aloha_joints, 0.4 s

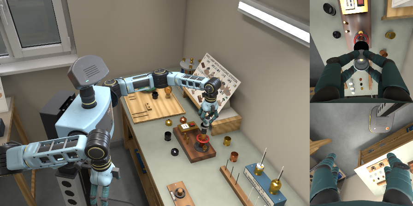R joints 37 134 -9 116 -42 102 103, 271 -390 424, 0 0 -100, 0 100 0, 112, tips 19 -66 131, 19 66 131, -19 66 131, -19 -66 131. L joints 97 32 -84 59 -90 101 52, 595 249 262, 0 0 -100, 91 42 0, 6, tips 19 11 129, 19 -11 129, -19 -12 130, -19 12 130. Torso joints 765. Base. Camera 531 -869 1175, -16 79 -59, 98 20 0
[1.685, 0.563, -1.462, 1.029, -1.578, 1.768, 0.904, 0.05, 0.019, 0.011, 0.129, 0.019, -0.011, 0.129, -0.019, -0.012, 0.130, -0.019, 0.012, 0.130, 0.650, 2.339, -0.156, 2.026, -0.740, 1.786, 1.796, 1.00, 0.019, -0.066, 0.131, 0.019, 0.066, 0.131, -0.019, 0.066, 0.131, -0.019, -0.066, 0.131, 0.765, 0.000, 0.000, 0.000]

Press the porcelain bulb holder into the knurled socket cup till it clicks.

[1.661, 0.625, -1.460, 1.093, -1.577, 1.748, 0.906, 0.00, 0.018, -0.001, 0.125, 0.019, 0.007, 0.120, -0.019, 0.007, 0.121, -0.019, -0.008, 0.120, 0.650, 2.339, -0.157, 2.025, -0.741, 1.786, 1.795, 1.00, 0.019, -0.066, 0.131, 0.019, 0.066, 0.131, -0.019, 0.066, 0.131, -0.019, -0.066, 0.131, 0.766, 0.000, 0.000, 0.000]
